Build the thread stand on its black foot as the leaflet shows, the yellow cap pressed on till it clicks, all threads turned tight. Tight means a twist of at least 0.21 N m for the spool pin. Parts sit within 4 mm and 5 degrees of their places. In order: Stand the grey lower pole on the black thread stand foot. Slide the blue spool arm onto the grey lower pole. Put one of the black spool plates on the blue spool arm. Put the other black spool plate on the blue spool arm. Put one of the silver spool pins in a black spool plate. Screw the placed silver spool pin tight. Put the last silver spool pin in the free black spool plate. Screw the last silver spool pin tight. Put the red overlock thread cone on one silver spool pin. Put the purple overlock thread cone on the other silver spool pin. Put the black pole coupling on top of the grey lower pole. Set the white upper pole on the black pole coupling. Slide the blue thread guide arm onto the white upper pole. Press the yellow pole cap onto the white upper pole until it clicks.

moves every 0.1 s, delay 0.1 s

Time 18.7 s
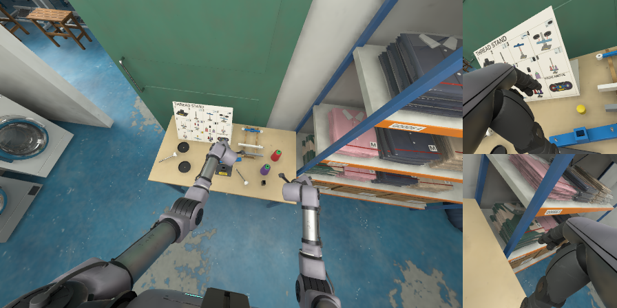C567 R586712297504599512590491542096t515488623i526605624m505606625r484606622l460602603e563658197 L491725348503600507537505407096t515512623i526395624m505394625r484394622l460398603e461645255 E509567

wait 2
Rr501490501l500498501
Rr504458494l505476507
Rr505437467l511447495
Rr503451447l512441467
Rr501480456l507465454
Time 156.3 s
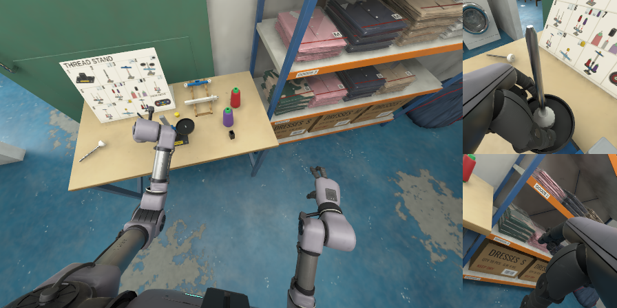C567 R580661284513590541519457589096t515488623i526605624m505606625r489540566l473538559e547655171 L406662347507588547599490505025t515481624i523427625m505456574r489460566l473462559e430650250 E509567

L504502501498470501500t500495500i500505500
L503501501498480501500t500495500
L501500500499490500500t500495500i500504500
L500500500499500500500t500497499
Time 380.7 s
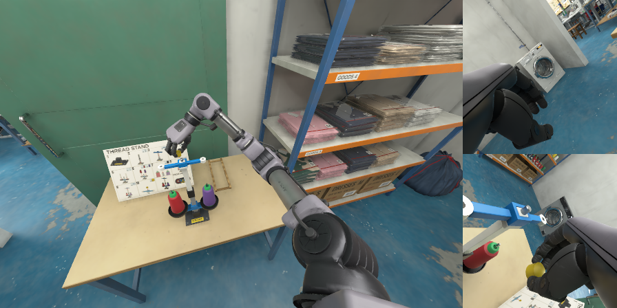C540 R444605374467594509440486421018t515530624i522563625m505563625r488543556l472540550e531605359 L420669176457590505588543481025t515473624i522433625m505433625r489460566l473462559e537663159 E425540

R506474487502498500500
R508477487502498500500
R509478486502498499500
R511481483503497498500
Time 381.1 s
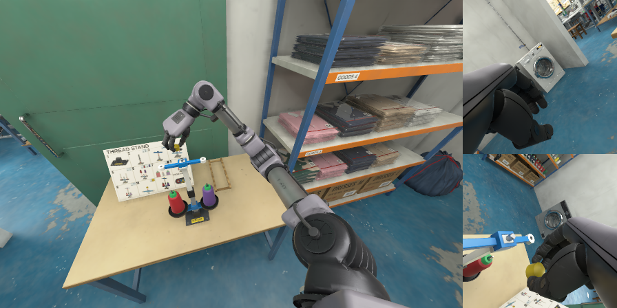C540 R447593369467594510443488419018t515530624i522563625m505563625r488543556l472540550e530601360 L420669176457590505588543481025t515473624i522433625m505433625r489460566l473462559e537663159 E425540

R512484480503496497500
R512489478503495496500
R511494478503495496500t502522492i499488496m500489495
R507503485502496497500t502521493i499489496
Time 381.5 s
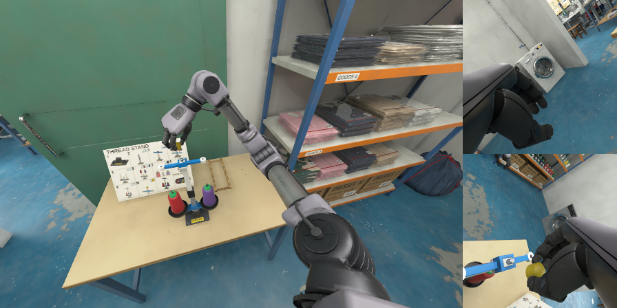C540 R452586360470594513447495415018t515530624i522563625m505563625r488543556l472540550e530599360 L420669176457590505588543481025t515473624i522433625m505433625r489460566l473462559e537663159 E425540

R504510492t501519494m500490496
R501509497500499499500i499490497
R501504499
hold
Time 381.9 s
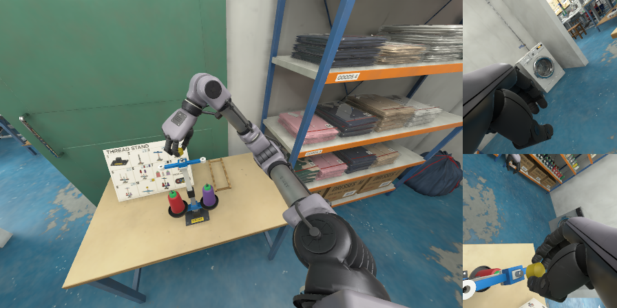C540 R454589356473595514450499413018t515530624i522562625m505563625r488543556l472540550e533599361 L420669176458590505588543481025t515473624i522433625m505433625r489460566l473462559e537663159 E425540

Rt502519494
hold
hold
R500504500499500500500
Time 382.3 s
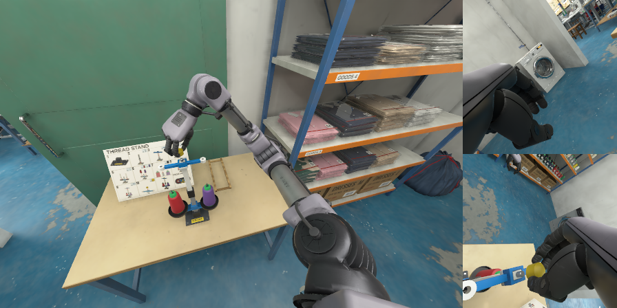C540 R454589356473595514450498413018t515530624i522563625m505563625r488543556l472540550e533599361 L420669176457590505588543481025t515473624i522433625m505433625r489460566l473462559e537663159 E425540

R500508500498500500500
R500509500498500499500
R500508501498500499500
R500505500
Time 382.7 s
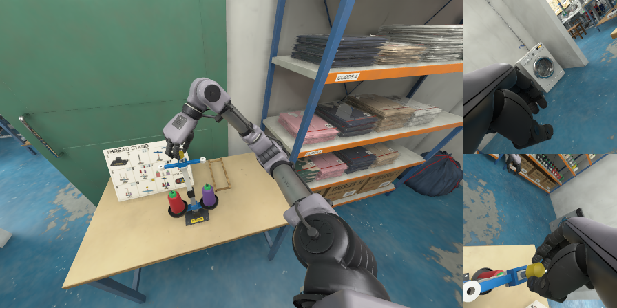C540 R454592355473596512450497413018t515530624i522563625m505563625r488543556l472540550e536599361 L420669176457590505588543481025t515473624i522433625m505433625r489460566l473462559e537663159 E425540

R500502500
hold
R500500500
hold
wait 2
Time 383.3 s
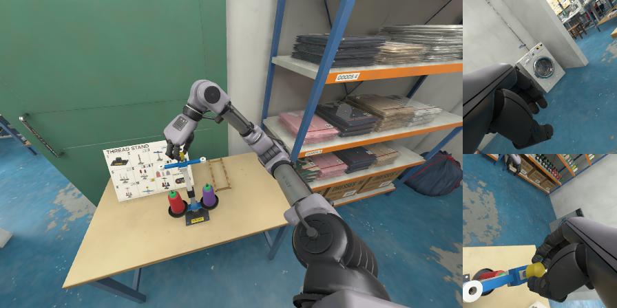C540 R454593355473596511450496413018t515530624i522563625m505563625r488543556l472540550e537599361 L420669176457590505588543481025t515473624i522433625m505433625r489460566l473462559e537663159 E425540

R501501500
R501502500
R501503500
R500504500
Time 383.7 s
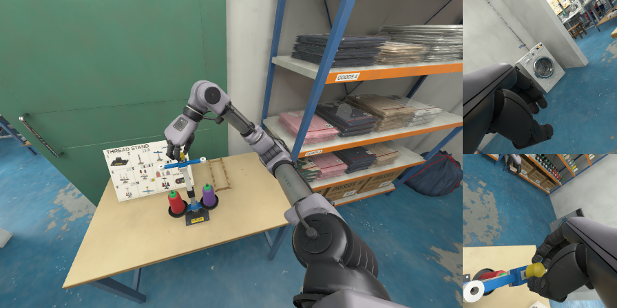C540 R455594355473596511450496413018t515530624i522563625m505563625r488543556l472540550e538598361 L420669176457590505588543481025t515473624i522433625m505433625r489460566l473462559e537663159 E425540

R500505500
R500505500
R500504500
R500504500
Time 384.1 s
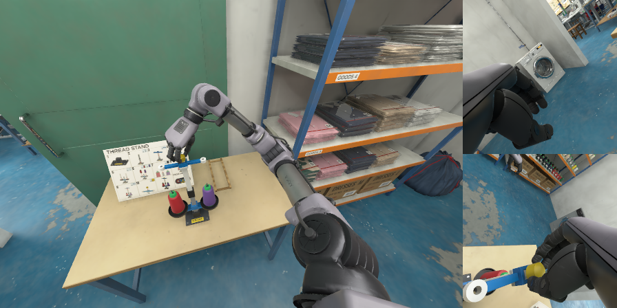C540 R455596355473596511450496413018t515530624i522563625m505563625r488543556l472540550e540598361 L420669176457590505588543481025t515473624i522433625m505433625r489460566l473462559e537663159 E425540

R500504500
R500503500t503519494
R500502500t503521493i499489496m500489495
Rt504524491i499487495m500488494
